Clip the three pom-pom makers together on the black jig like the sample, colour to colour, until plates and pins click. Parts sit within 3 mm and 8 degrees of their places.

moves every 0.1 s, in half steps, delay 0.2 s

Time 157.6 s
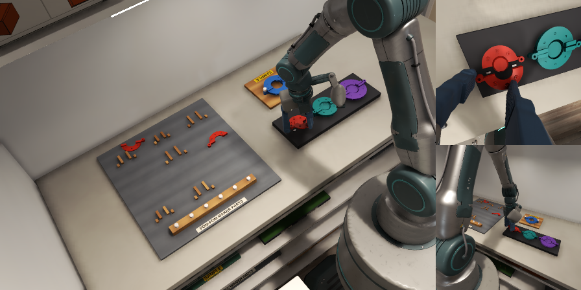C552 R542754462520598501598480506055e562615415

hold
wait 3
R499500498
hold
hold
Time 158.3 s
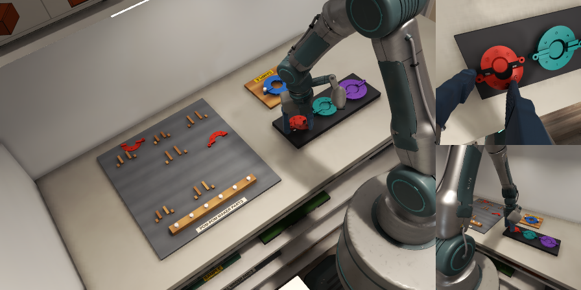C552 R542755462519598501598481506055e562615415

hold
R498500501500502500500
R494504505
R494506505500502500500
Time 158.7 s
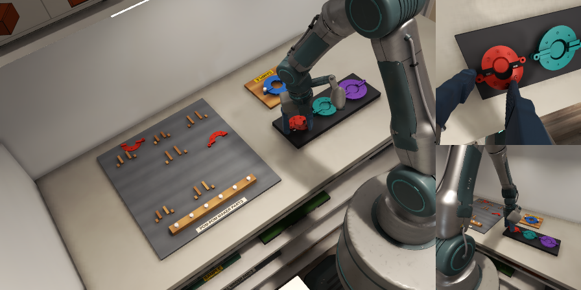C552 R541755462519598501598481506055e562615415

R495504503500502500500
R498504499
R500506500
R502506501
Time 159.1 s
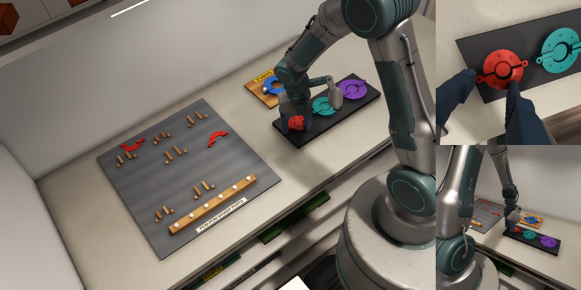C552 R540756463519598501598481504055e561616417

R499504502
R500504500
R500504500
R501506498
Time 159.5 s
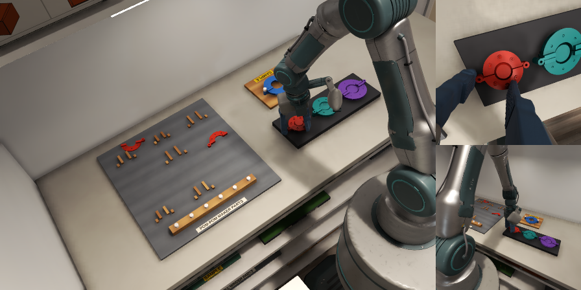C552 R540758464519598501598481504055e560617418

R501506498
hold
hold
R501502498500500500510
R501502498500500500504
